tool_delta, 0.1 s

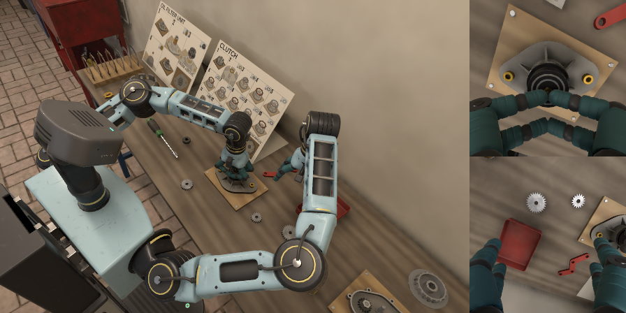R 220 669 477, 0 100 0, -88 0 48, 112, tips 19 -66 131, 19 66 131, -19 66 131, -19 -66 131. L 35 782 583, 0 100 0, 88 0 -47, 0, tips 19 9 108, 19 -8 108, -19 -5 107, -19 6 107. Base. Camera 850, 4 76 65, 100 -5 0

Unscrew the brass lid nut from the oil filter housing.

R499500500500500500500t500500500i500500500m500500500r500500500 L504513502500500422499t500493495i500511492m500509493r500491493 B500500500
